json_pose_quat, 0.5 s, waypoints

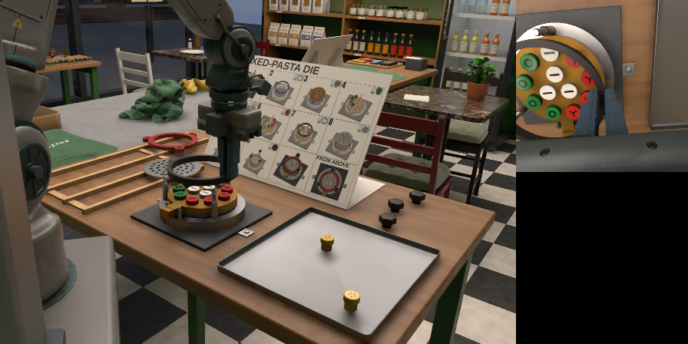R 283 -340 114, 0 0 -100, -81 -59 0, 7. Base. Camera -528 -142 437, 89 -28 -36, -29 -96 3
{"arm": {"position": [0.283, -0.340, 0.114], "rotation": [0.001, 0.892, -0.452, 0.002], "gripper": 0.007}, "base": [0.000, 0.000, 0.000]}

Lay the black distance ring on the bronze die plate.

{"arm": {"position": [0.283, -0.340, 0.089], "gripper": 0.000}}
